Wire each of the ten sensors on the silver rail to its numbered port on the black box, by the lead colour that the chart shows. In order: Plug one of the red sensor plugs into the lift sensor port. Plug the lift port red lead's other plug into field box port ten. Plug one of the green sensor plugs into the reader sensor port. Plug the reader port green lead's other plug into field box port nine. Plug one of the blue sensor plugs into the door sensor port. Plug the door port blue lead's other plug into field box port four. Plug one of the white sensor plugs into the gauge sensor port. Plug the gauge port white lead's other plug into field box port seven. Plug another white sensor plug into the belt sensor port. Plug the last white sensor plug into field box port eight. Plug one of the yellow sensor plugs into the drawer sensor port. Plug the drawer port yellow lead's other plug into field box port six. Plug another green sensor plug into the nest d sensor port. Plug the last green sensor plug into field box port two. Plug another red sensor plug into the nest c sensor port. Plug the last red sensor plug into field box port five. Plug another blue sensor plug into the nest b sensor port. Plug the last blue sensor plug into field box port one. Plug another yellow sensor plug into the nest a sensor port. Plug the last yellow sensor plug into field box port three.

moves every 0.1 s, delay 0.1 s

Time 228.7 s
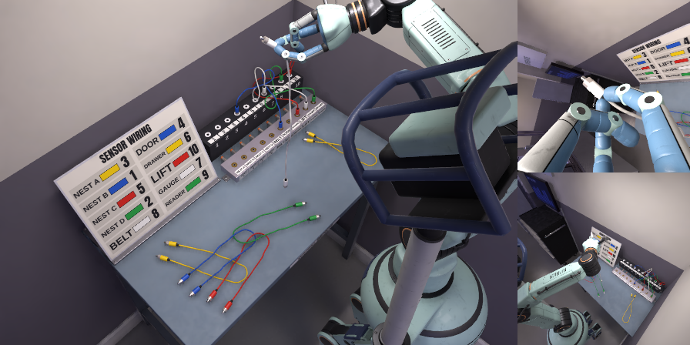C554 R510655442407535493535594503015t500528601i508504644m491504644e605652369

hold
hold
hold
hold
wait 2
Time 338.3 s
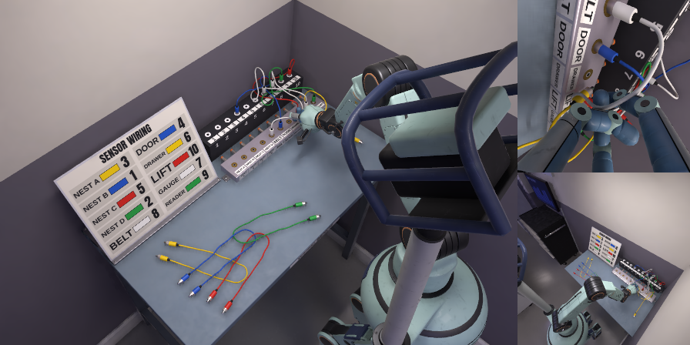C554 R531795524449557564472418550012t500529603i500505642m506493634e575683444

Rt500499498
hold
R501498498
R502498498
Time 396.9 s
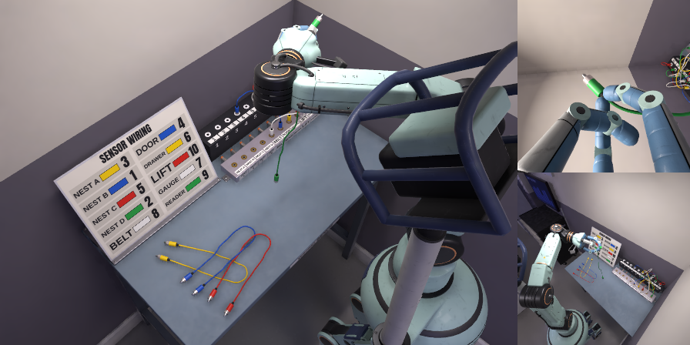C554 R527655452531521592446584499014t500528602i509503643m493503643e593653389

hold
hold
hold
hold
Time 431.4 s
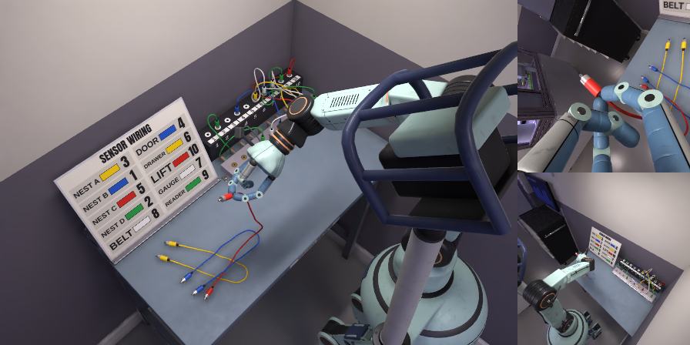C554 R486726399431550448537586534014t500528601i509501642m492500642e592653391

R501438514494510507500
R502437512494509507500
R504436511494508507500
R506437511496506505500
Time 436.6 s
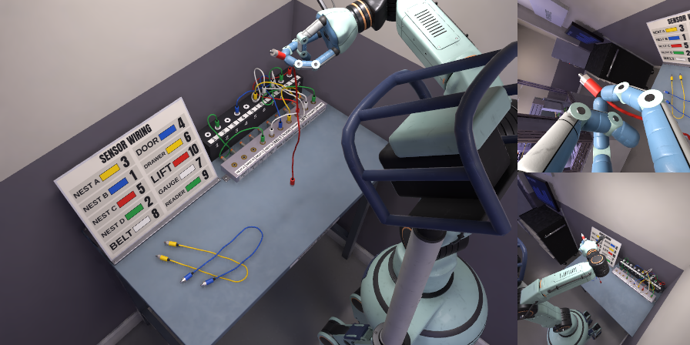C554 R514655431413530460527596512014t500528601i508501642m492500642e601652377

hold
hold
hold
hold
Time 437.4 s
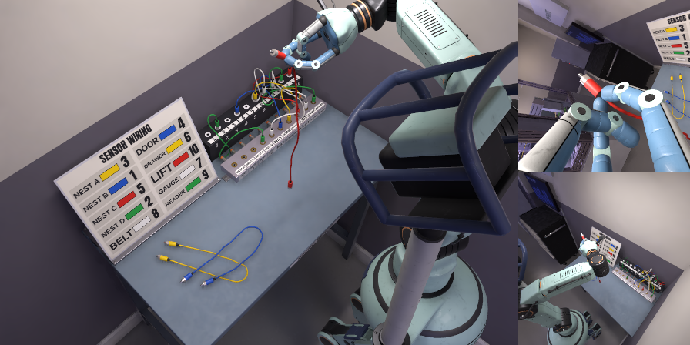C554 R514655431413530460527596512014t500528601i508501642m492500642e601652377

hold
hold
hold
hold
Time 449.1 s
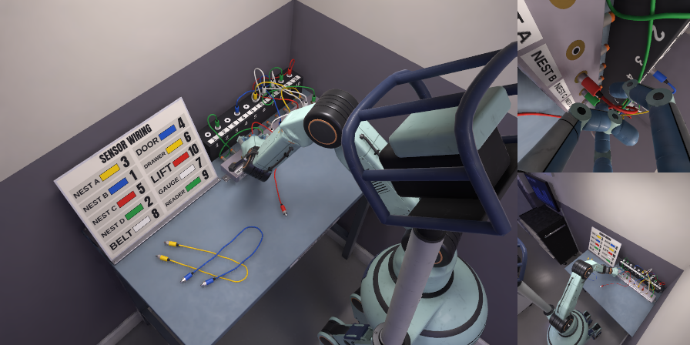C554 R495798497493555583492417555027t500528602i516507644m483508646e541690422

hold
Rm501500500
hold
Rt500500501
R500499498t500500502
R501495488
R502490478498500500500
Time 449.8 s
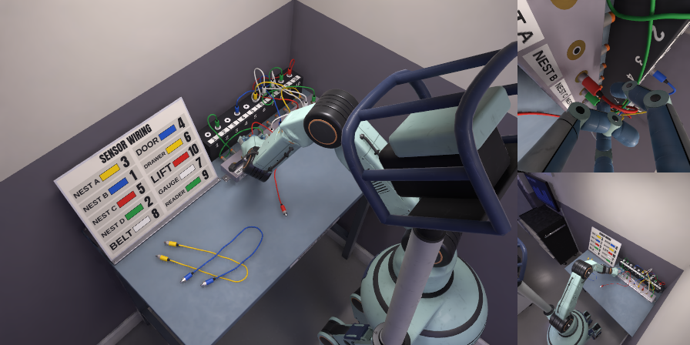C554 R495798496493555583492417555026t500528602i515509647m485509646e541690422

R505487471491500498500
R507487470483499496500
R508490474477499495500
R509493478473499495500
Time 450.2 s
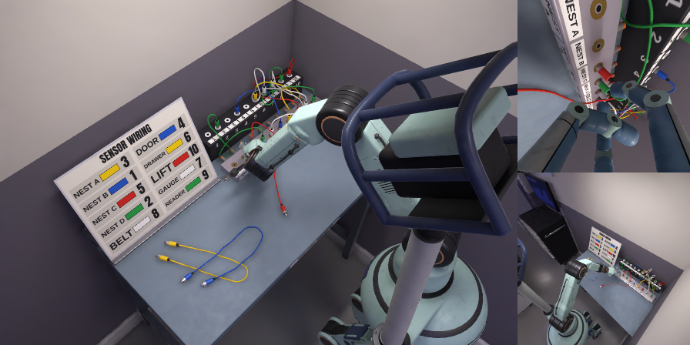C554 R498793483494569572488427568026t500528602i515509647m485509646e546681415

R509495481472498496500
R510497483472498496500
R510498485472498495500
R510500485472498495500
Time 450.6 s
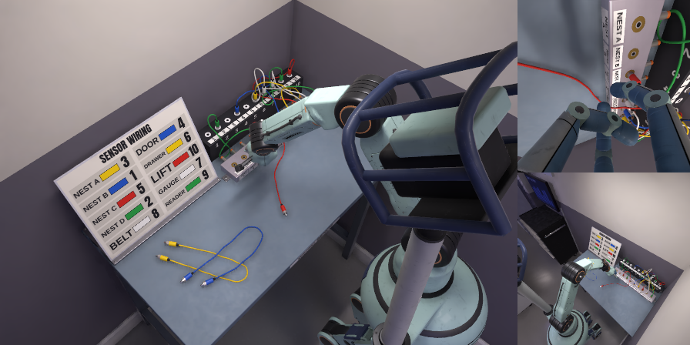C554 R503791475499592540482460590026t500528602i515509647m485509646e555674415

R510501485472498496500
R510502485472498496500
R510504486472498495500
R510506487472498495500
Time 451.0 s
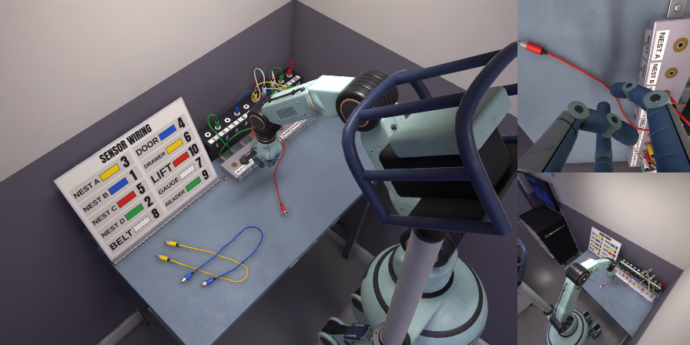C554 R507792467505600502478499597026t500528602i515509647m485509646e557675421

R511508486471498495500
R511510486472498496500
R510513485473499496500
R510515484473499495500
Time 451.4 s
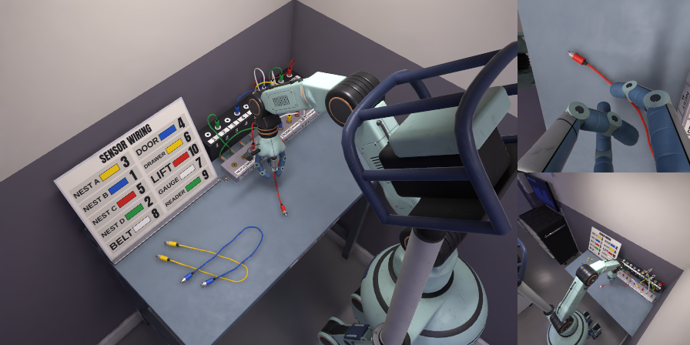C554 R512796460513592462476540589026t500528602i515509647m485509646e554685431

R509517485478498496500
R507518486485499498500
R505516487492500499500
R503513490
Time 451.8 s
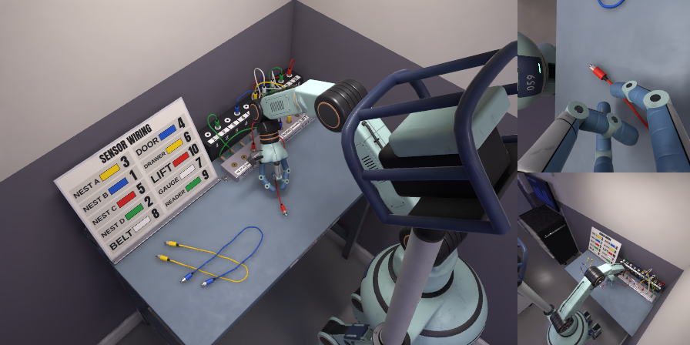C554 R516802452518577439477564574026t500528602i515509647m485509646e550698440

R501507495
hold
R500500500
hold
R501500499
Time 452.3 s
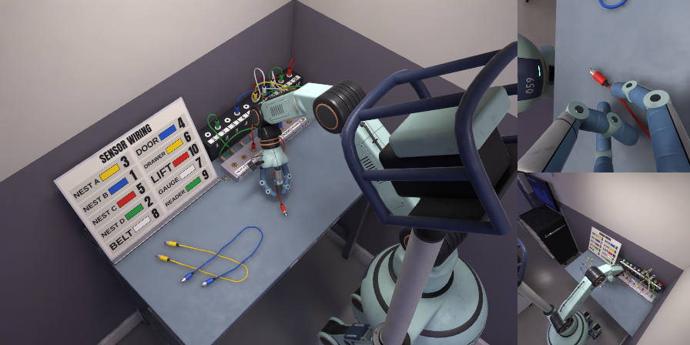C554 R516805450518576438478565573026t500528602i515509647m485509646e549700441

R501503497500499500500
R502506495501498499500
R503508493501498499500
R503509492500498500500
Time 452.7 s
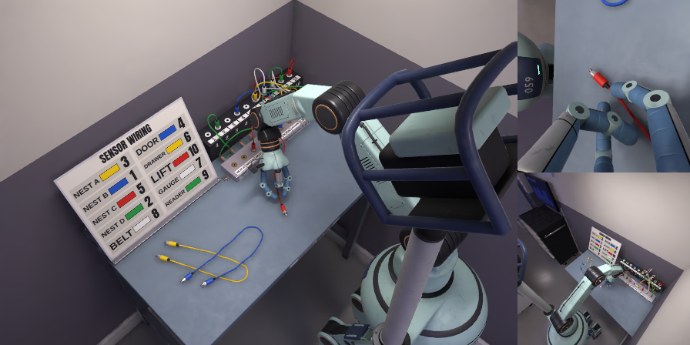C554 R517807449520577439477564573026t500528602i515509647m485509646e548700440

R503509492
R502509493
R501508495
R501508497
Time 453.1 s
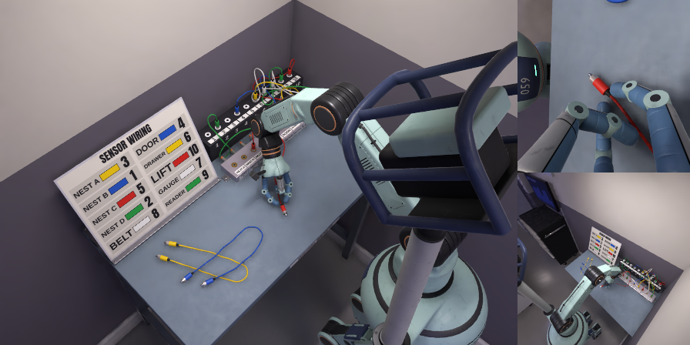C554 R518810446521576439475564572026t500528602i515509647m485509646e547701440

R500507499
R500507499m500501501
Ri500505502m500504502
Ri501509503m499508503
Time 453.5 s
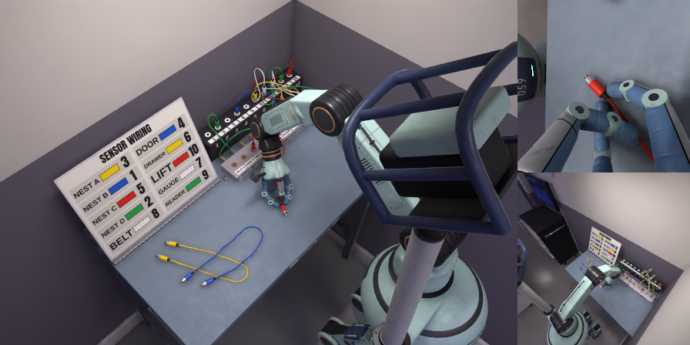C554 R518813445521577439475564573022t500528602i514504645m486504645e547702440

R501504499i503514504m497513504
Ri504518505m497517505
Ri490505501m510505501
Rt500500499i481495490m519495490
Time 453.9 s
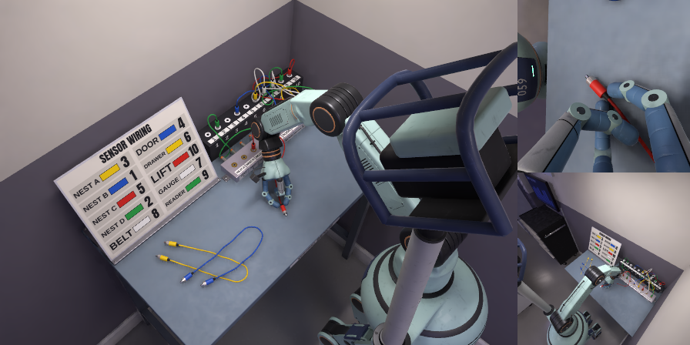C554 R518812445521576439475564572023t500528602i514506646m487506646e547702440

hold
Ri489499493m511498493
Ri490502495m510502495
Rt500500501i491503497
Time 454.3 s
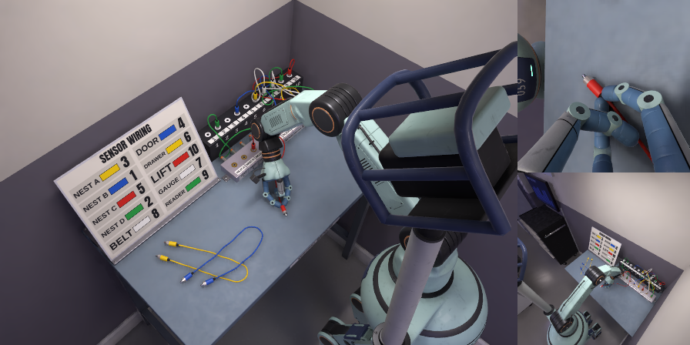C554 R518813445521577439475564573014t500528601i508502643m492502643e547702440

Rm509502496
hold
hold
hold
R500488499
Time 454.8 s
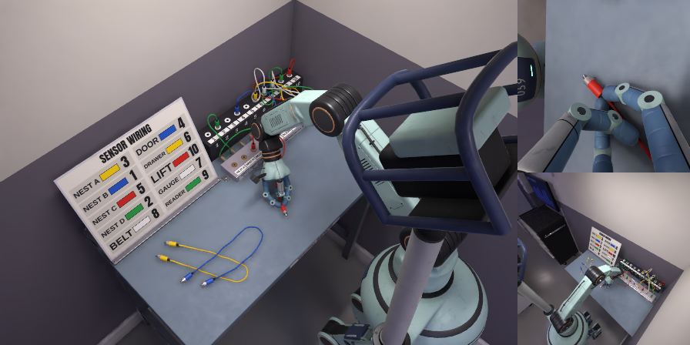C554 R518813445521577439475564573014t500528602i508502643m492502643e547702440

R499473501502500500500
R497461508509500502500t500500499i490500495m511499495
R495457517516500505500i488498493m513498493
R492459527520500506500t500500501i486497493m514497492
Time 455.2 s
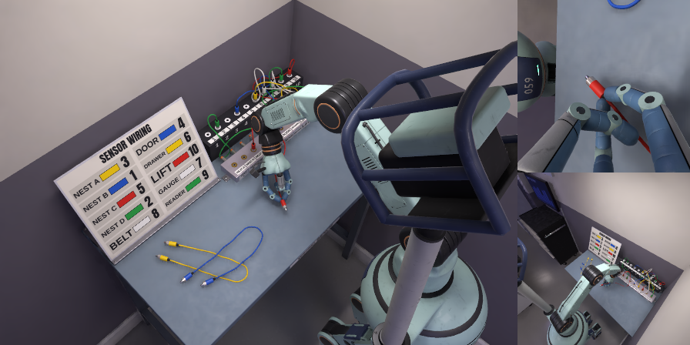C554 R518806446520578441475562574016t500528602i508505644m491504644e550694436

R489464535520500506500t500500501i485497492m515497492
R487469540520500506500
R486473542520500506500i484497492m516497492
R486475543520500506500
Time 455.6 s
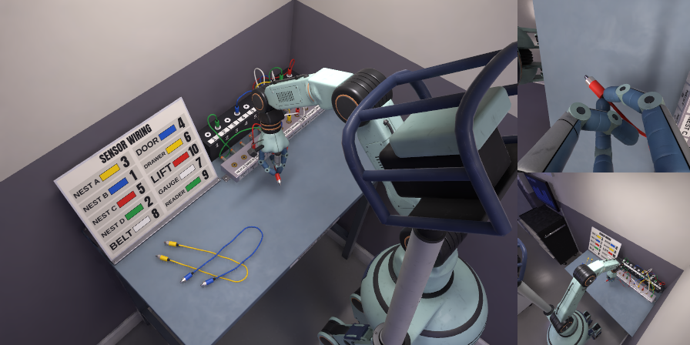C554 R513787462511595470470532590015t500528603i508504644m492504644e557680429

R486477544519500505500
R485479545519500505500
R485481545520500506500
R485483545520500506500
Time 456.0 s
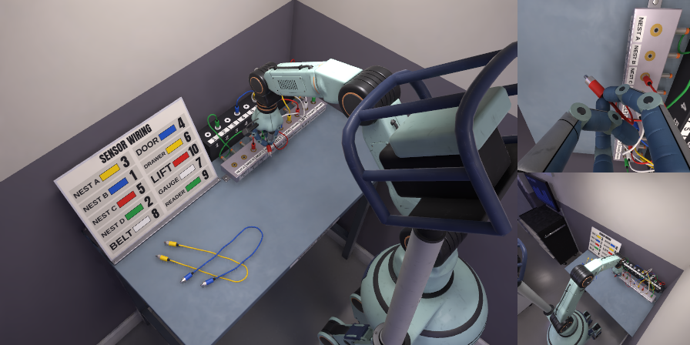C554 R506777482502600498469502595015t500528602i508504644m492504644e560677427

R485484546520501506500
R485487547521501506500
R485489548522500506500
R484492547522500507500
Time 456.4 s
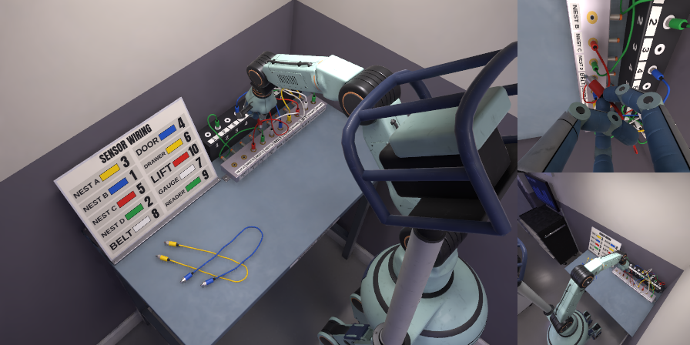C554 R499769503493596528471472591015t500528602i507504644m492504644e559678427

R485495547523500507500
R486501546524500507500
R487508542524500507500
R490517531521500506500
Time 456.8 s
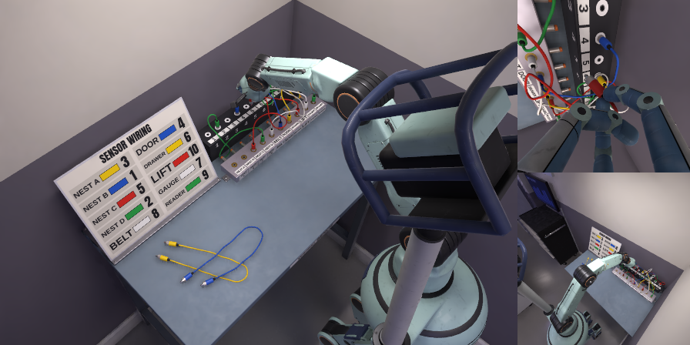C554 R493766522485583554475444579014t500528603i507504644m492503644e557682430

R494524517516500505500
R496525506510499503500
R498521501
R500513500
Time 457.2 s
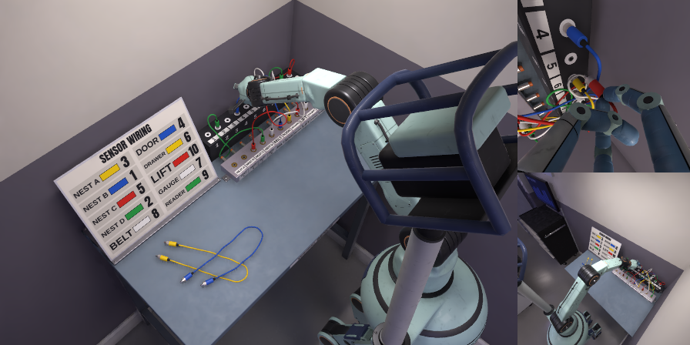C554 R489774533479564574481423561014t500528602i507504644m492503644e553688434

R500506501
R500502500
hold
hold
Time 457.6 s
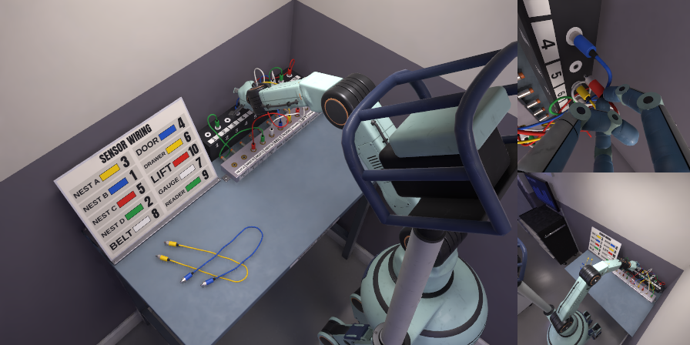C554 R489778534478563574481423560014t500528603i507504644m492503644e552690435

R500502500
R500505500501500500500
R500507501
R500508500500500499500
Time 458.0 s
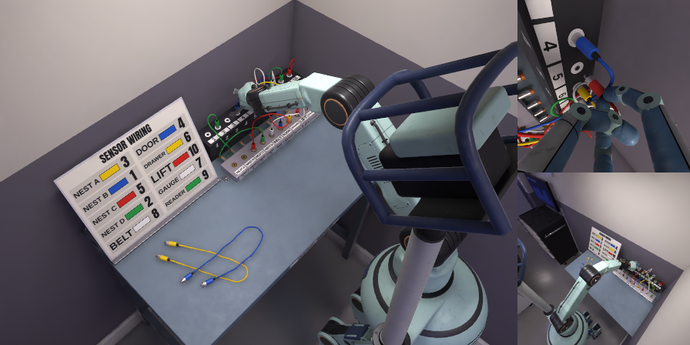C554 R489779534478563575481422560014t500528602i507504644m492503644e552690435

R501507500
R500505500
R500503500501500500500
R500502500
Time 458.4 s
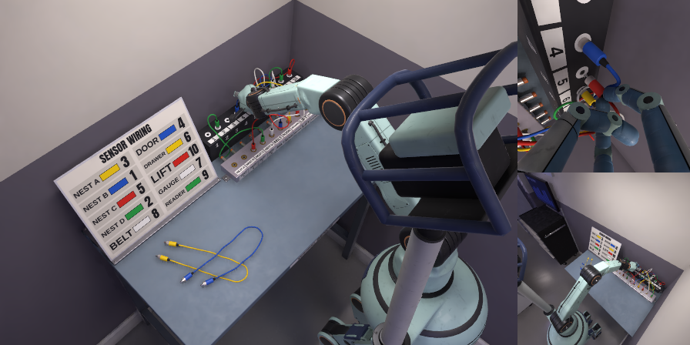C554 R489782534479563575480422560014t500528602i507504644m492503644e551692436

hold
hold
R500501500499500500500
R500503500498500500500
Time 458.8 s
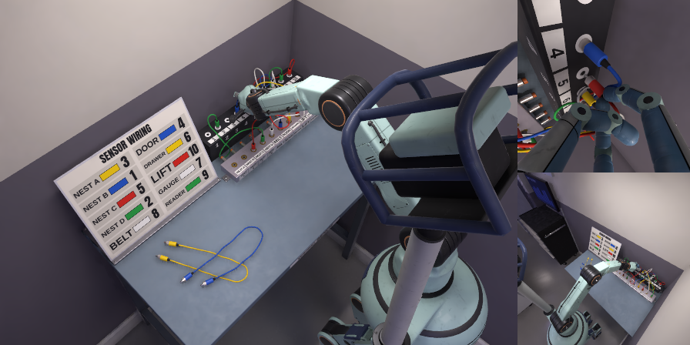C554 R489782534479563575480422559014t500528602i507504644m492503644e551692436

R500504501
R500504501
hold
hold
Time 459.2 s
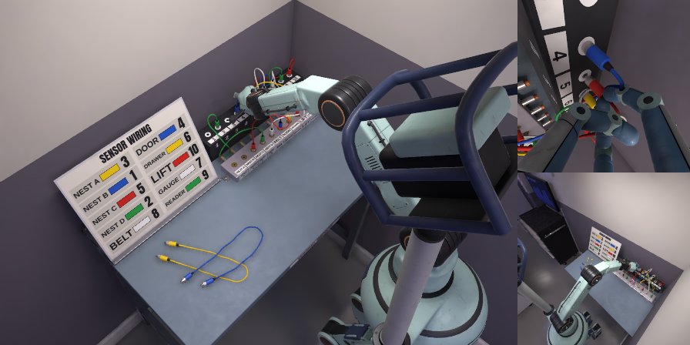C554 R489783534479564574480423560015t500528602i507504644m492504644e551693436

hold
R500503500499500500500
R501505500498500501500
R501507500
R500508500
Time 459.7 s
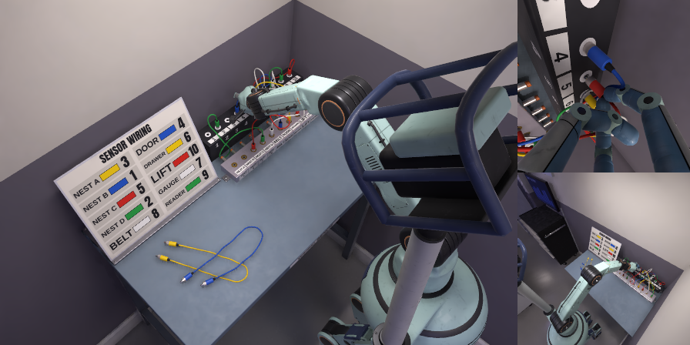C554 R489784534478564574481423561015t500528603i507505644m492504644e551693436

R500509499
R500510499t500500498
R500511499t500500499m516494491
R500511500i484492490
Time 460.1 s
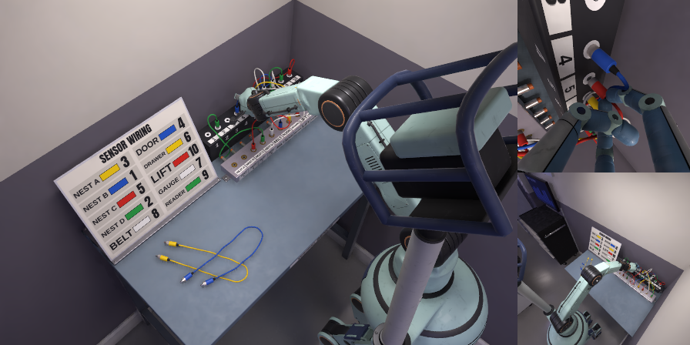C554 R489785533478564574481423561018t500528602i507508645m491507645e551693437

R500512500t500500501m516491490
R500514499i485489490
R500515499i485491491m516492491
R500516500
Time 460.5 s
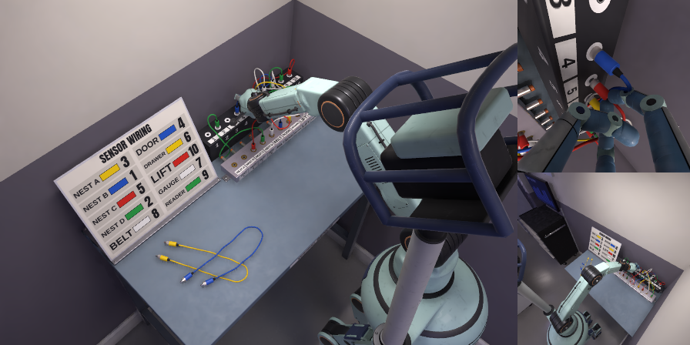C554 R489786533478564574481423561020t500528602i507510645m491509645e550694437

R500516500
R500517500498500499500
hold
hold
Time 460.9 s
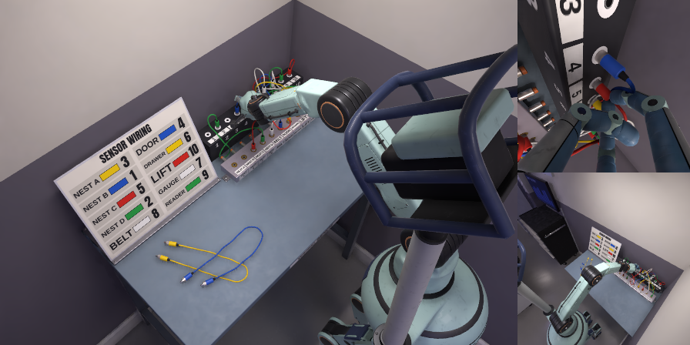C554 R490787532478563574482423561023t500528602i507513645m491512645e550694437

hold
hold
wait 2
R499511502
R499507503
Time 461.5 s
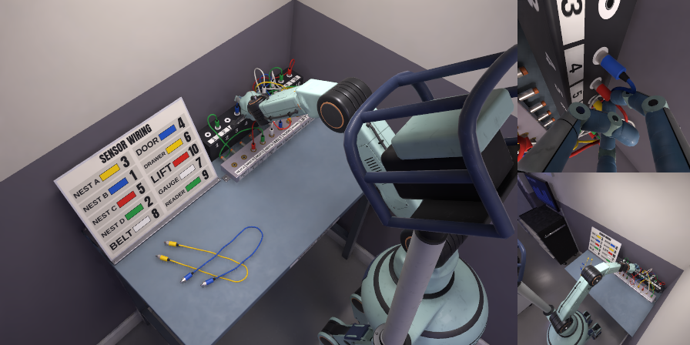C554 R490788532478563574482422560024t500528602i507514645m491513645e550694437

R499502504
R499498504
R499497503
R500498502
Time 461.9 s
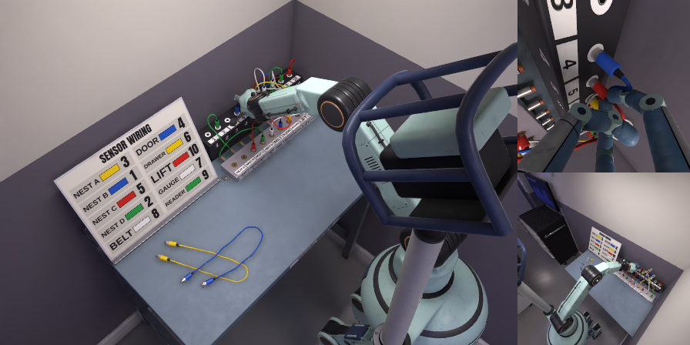C554 R489786533478564574481423561017t500528602i507508645m491507645e550694437

R500499501
hold
Rm515498492
hold
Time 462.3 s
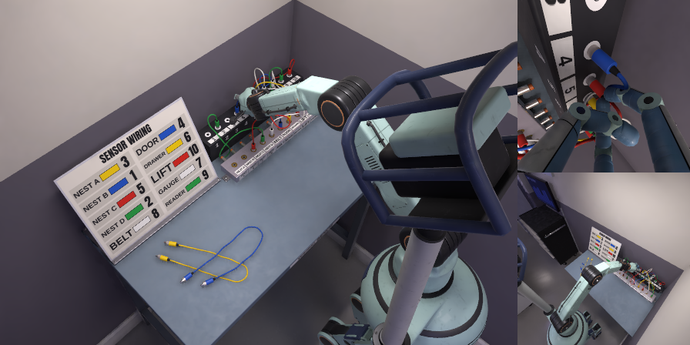C554 R489785534479565573481424562015t500528602i508505644m492504644e551693437

Ri502502498m498503498
Ri508505499m492505499
Rt500500499
Rt500499498i508504499m492504499
Ri505502502m495503502
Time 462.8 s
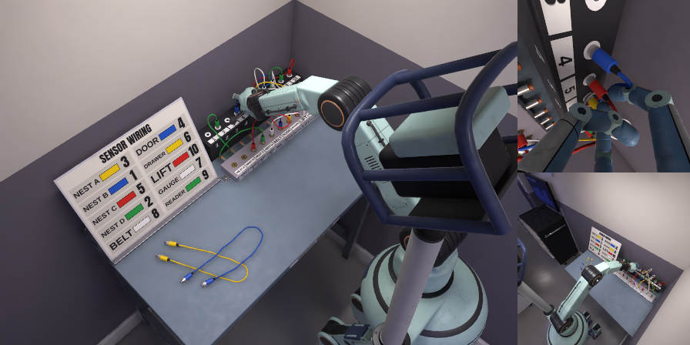C554 R489785534479565573481424562024t500528602i513509643m486507643e551693437

Ri502500503m498501503
Ri500499503m501500503
Rt500501501i499498502m501500502
Rt500501502m501500502
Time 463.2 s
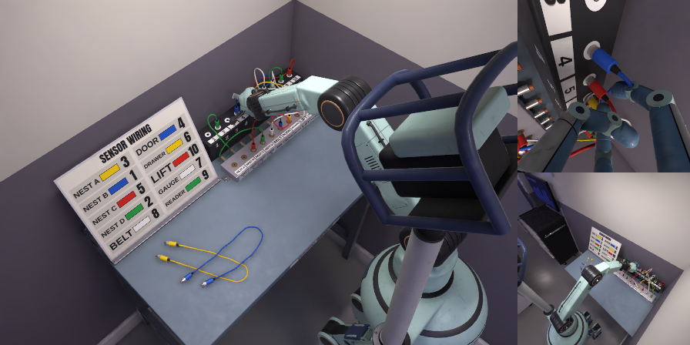C554 R489785534479565573481424562026t500527600i516510646m484508645e551693437

hold
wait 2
R503495488
R506489474499501500500
R506486461493504502500
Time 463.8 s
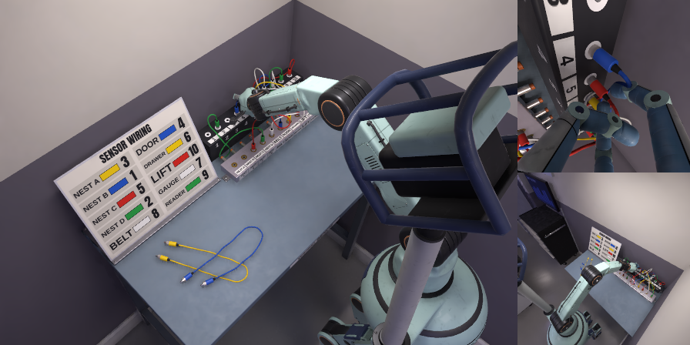C554 R490785532479565573481424562026t500529602i515509646m485508647e551692436

R504488454486508504500
R500492450483509505500
R496496448482510504500
R492499448482510504500
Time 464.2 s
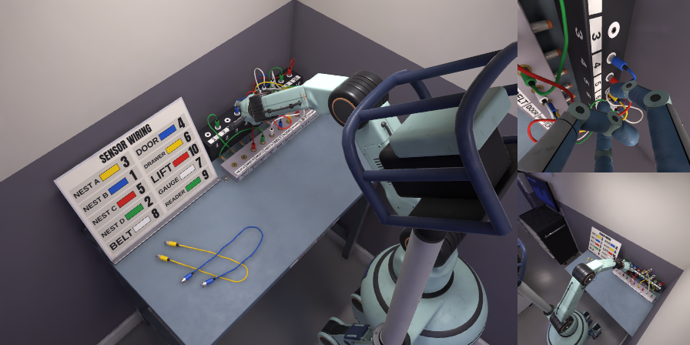C554 R491780513481575564491434575026t500528602i515508646m485508647e555680426

R491501448482509505500
R490502449483509505500
R489502448483509504500
R488503448483509504500
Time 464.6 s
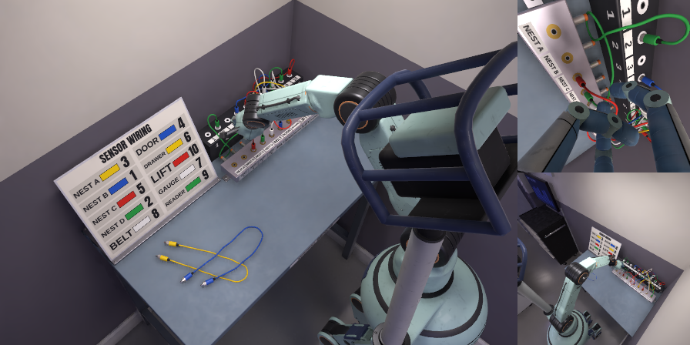C554 R488780490483587546507455589026t500529602i515508646m485508647e556675419

R488504449483509505500
R487505450483509505500
R487506450483509504500
R486506449483509504500
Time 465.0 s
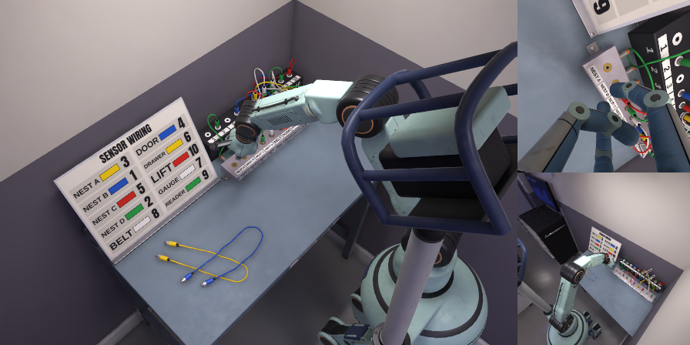C554 R483781467482595526522478595026t500528602i515508646m485508647e556672414

R486507450483508505500
R486508450483508505500
R486508451483509505500
R485509451483509505500
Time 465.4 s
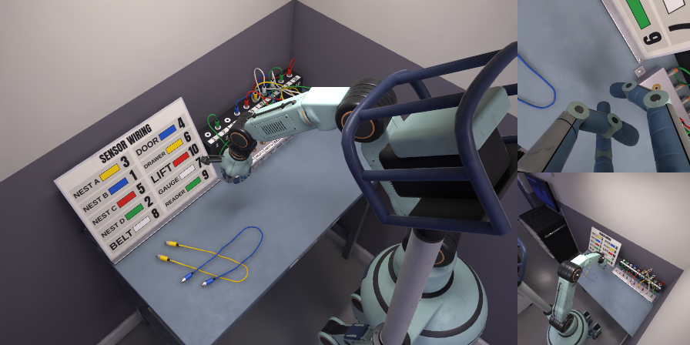C554 R478784445478597506535502594026t500528602i515508646m485508647e554672410

R485510451483509505500
R484511451483509505500
R484512452483509506500
R483513452483509506500
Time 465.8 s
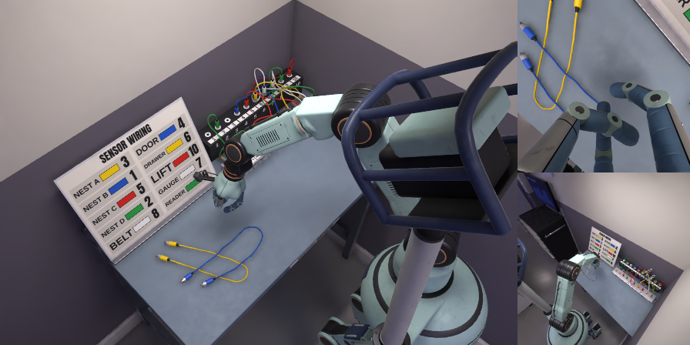C554 R471788423471595486546527585026t500529602i515508646m485508647e551673407

R483514453482509505500
R482518455481510506500
R480520458482511506500
R482522467484509505500
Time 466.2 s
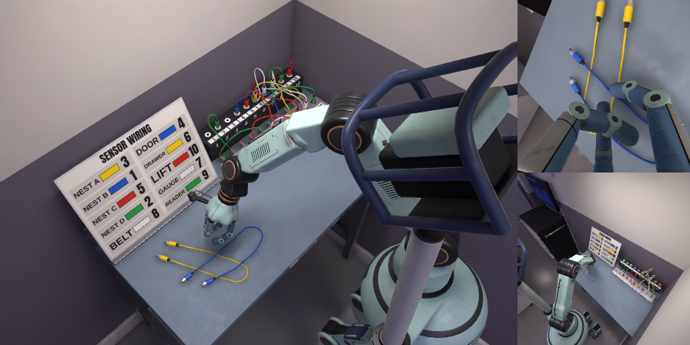C554 R465794404462587469553547570026t500528602i515508646m485508647e545677405

R484521477488506505500
R487517487493504503500
R491514492
R495508495
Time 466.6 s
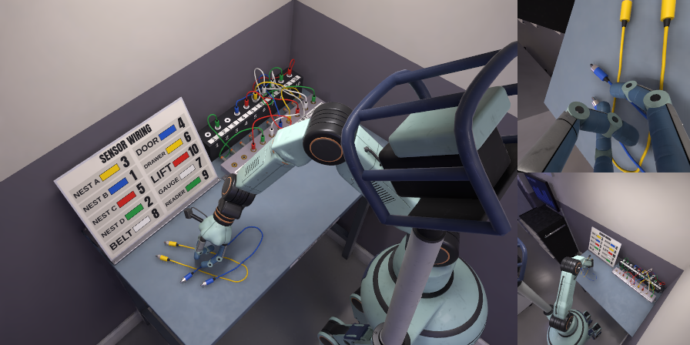C554 R457803390453577457557564552026t500529602i515508646m485508647e537685405

hold
hold
hold
R498503499
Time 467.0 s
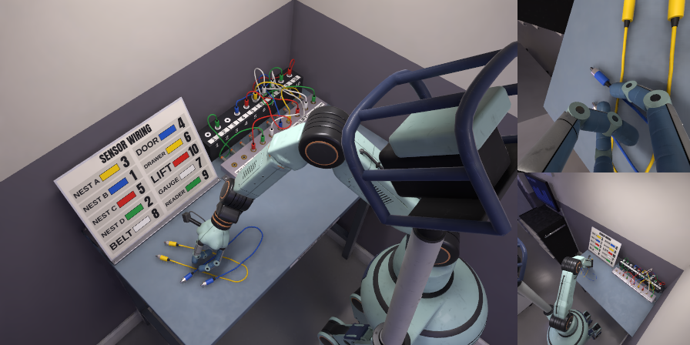C554 R456805389452577457557564551026t500528602i515508646m485508647e536687405

R496507498
R495509497
R495509496500500501500
R495509495
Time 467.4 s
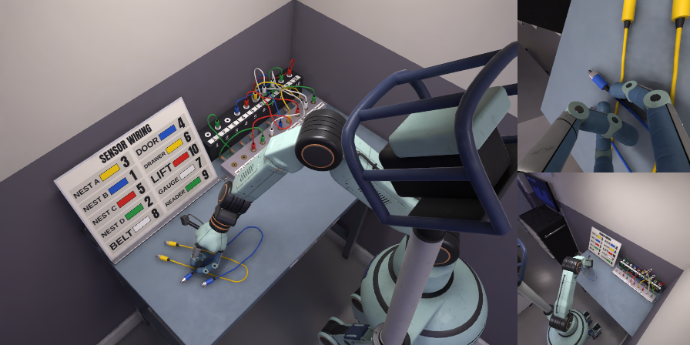C554 R454808388452577457557564551026t500529602i515508646m485508647e534689405

R494508495
R495507497
R498507498
R500507499
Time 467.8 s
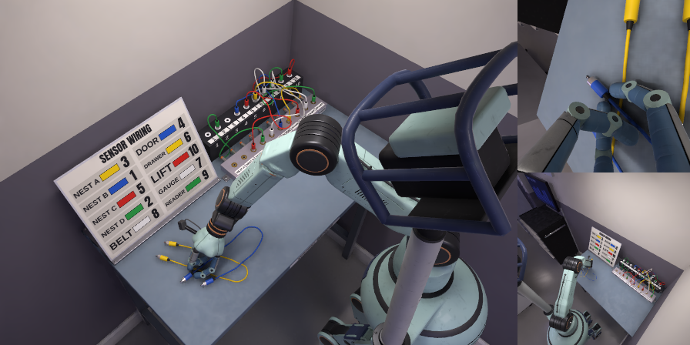C554 R452811386452576457557565551025t500528602i515508646m485508647e531692404

R500508499m500502500
Ri500503501m499505501
Ri501508503m498510502
Ri502512504m497514503
